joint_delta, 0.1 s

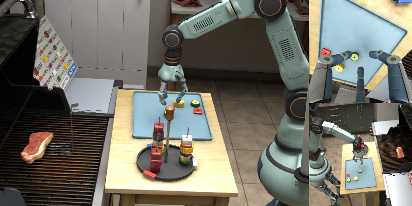R joints -8 13 103 -2 57 -5, 446 65 1053, -1 0 -100, 97 25 -1, 48, tips 0 -32 147, 28 16 146, -27 16 146. Torso joints 281. Base. Camera 18 1499 1832, 28 -83 -47, -94 -35 6

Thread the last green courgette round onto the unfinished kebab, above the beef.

R548520512504462456499t500501500i500500500m500500500 B500500500
